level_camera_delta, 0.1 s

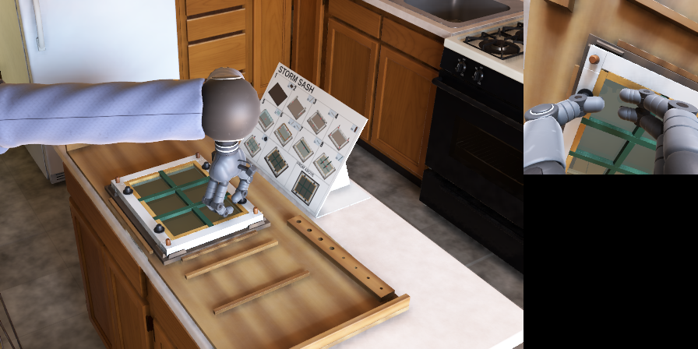R -73 1094 1535, 3 100 4, -62 5 -78, 21, tips 0 -21 156, 15 22 160, -15 22 160. Base. Camera 1150, 0 54 84, 100 -1 0

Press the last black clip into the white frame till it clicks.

R498510496495500503507t500493507i500500500m500500500 B500500500
